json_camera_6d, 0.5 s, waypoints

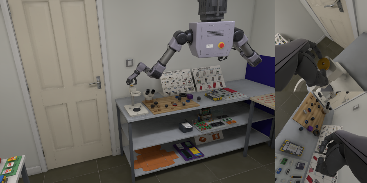R 888 -325 2103, 26 73 63, -96 25 11, 4, tips 15 33 108, 22 60 109, 5 44 74, -11 40 66, -27 38 59. L -60 -61 2064, 5 94 33, 99 -9 11, 19, tips 16 -23 109, 23 -69 110, 5 -45 63, -12 -43 56, -28 -40 51. Base. Camera 1639, -5 -94 -33
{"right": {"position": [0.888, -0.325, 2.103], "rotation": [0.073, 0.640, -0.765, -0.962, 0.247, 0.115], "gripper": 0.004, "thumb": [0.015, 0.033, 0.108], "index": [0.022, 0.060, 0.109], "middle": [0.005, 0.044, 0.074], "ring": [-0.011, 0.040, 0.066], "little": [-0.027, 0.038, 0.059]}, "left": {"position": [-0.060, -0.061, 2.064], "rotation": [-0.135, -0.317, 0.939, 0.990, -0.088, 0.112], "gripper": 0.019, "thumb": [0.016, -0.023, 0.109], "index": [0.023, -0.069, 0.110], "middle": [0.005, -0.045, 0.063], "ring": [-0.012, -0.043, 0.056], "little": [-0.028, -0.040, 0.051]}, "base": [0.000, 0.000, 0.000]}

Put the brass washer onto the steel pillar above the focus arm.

{"right": {"position": [0.888, -0.324, 2.103], "rotation": [0.073, 0.640, -0.765, -0.962, 0.248, 0.115], "gripper": 0.004, "thumb": [0.015, 0.032, 0.109], "index": [0.022, 0.061, 0.109], "middle": [0.005, 0.044, 0.074], "ring": [-0.012, 0.040, 0.065], "little": [-0.027, 0.038, 0.059]}, "left": {"position": [-0.060, -0.059, 2.064], "rotation": [-0.135, -0.317, 0.939, 0.989, -0.096, 0.110], "gripper": 0.003, "thumb": [0.017, -0.030, 0.107], "index": [0.022, -0.064, 0.108], "middle": [0.005, -0.045, 0.063], "ring": [-0.012, -0.043, 0.056], "little": [-0.028, -0.041, 0.051]}, "base": [0.000, 0.000, 0.000]}
